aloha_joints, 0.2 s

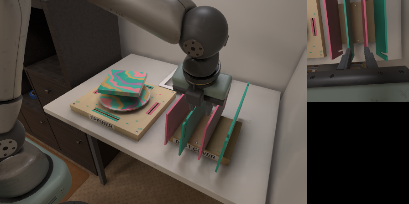R joints 10 21 -65 101 44 69 -89, 335 -405 198, 37 0 -93, 0 -100 0, 30. Torso joints 352. Base. Camera -55 -500 507, 69 40 -61, 51 -86 0
[0.182, 0.368, -1.134, 1.769, 0.761, 1.202, -1.558, 0.27, 0.352, 0.000, 0.000, 0.000]

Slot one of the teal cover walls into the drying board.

[0.160, 0.386, -1.115, 1.745, 0.772, 1.193, -1.512, 0.27, 0.352, 0.000, 0.000, 0.000]
